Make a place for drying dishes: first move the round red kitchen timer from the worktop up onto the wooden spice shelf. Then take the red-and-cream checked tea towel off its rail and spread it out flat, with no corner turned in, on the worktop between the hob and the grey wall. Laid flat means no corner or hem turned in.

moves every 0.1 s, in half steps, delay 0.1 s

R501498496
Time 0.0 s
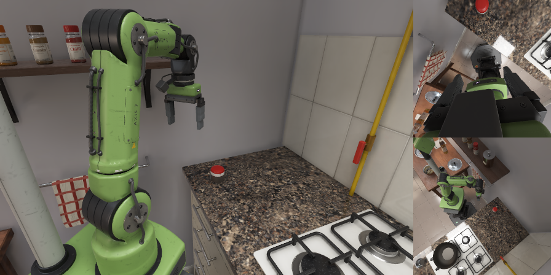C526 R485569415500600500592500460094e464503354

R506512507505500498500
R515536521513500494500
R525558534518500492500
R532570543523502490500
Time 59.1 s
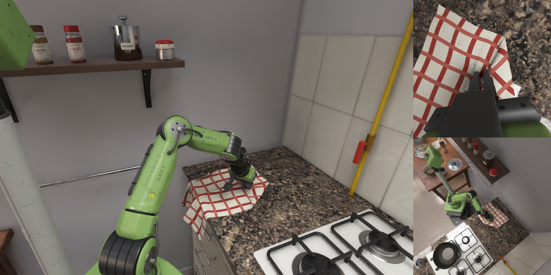C526 R545649441531587539583495445011e478567395

R507506494501500503500
R513506488503500503533
R519506486
R519506484500502504540
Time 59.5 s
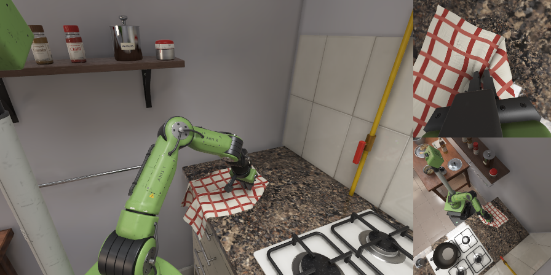C526 R547649439530586541583497445018e481567394

R519506486500502504536
R519506486501500503538
R517506485
R516506487499500502526
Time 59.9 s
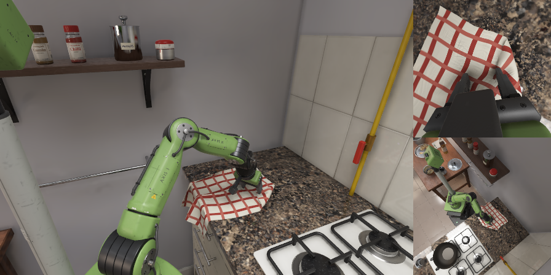C526 R550649437529586541583498445075e485567393

R516506487
R513506488
R511506489
R507506492499500502497
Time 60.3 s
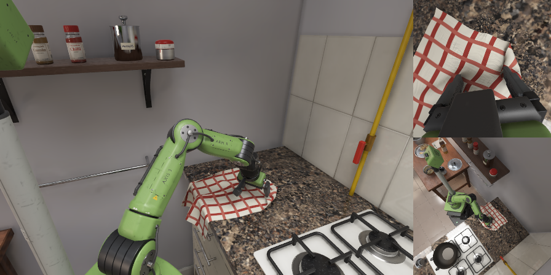C526 R553649435529586541583499445094e487568392

R509500493499502502500
R518494492501502503490
R535492488504504501500
R550494481503506499490
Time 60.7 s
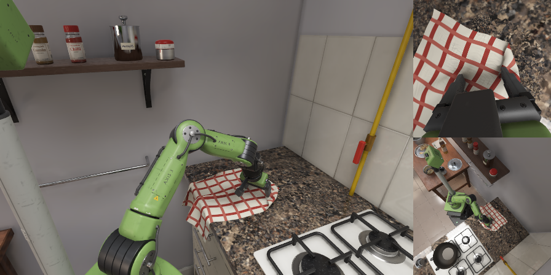C526 R556649434528587541583500444083e490568391

R556496479503504499500
R556498479503504499490
R558496478503506497490
R558496480503506497493
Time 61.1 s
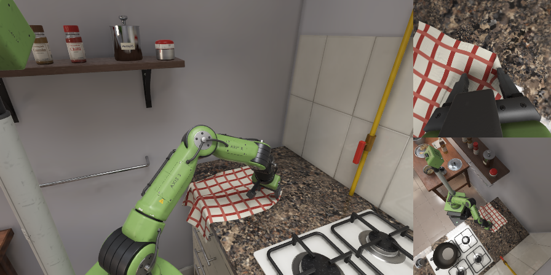C526 R568649430531586541581500441063e499572388

R558496478503506497500
R551494480503506497500
R531474487
R507450492
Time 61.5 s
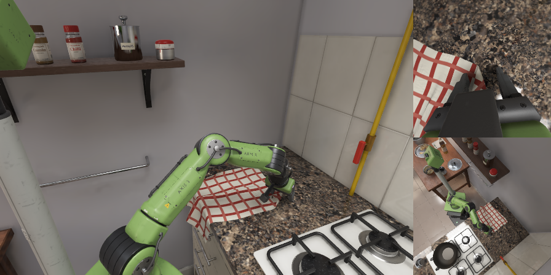C526 R579648426534584542578500438058e506575384

R486434488e484470487
R471434480e472460489
R476458484e479472494
hold
